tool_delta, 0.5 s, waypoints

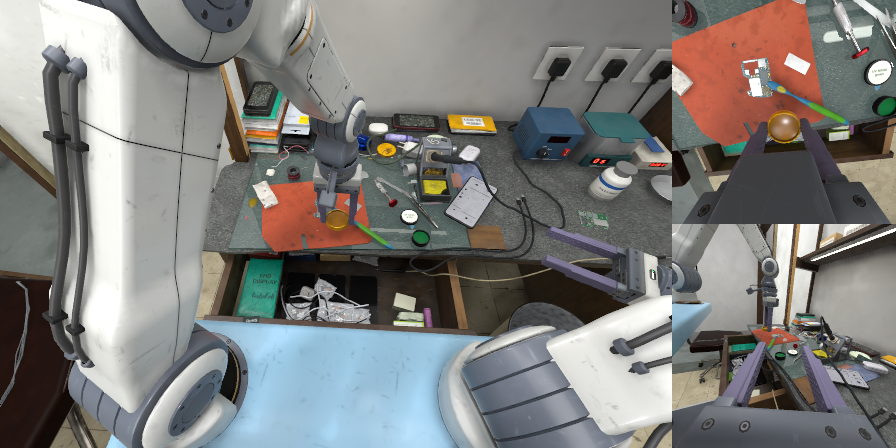R 365 439 265, -88 0 47, 47 -1 88, 52. L 3 507 378, 0 100 0, 100 0 -9, 47. Camera 566, 0 81 58, 100 0 0

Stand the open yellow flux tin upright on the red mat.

R500500500 L498483544501500500491
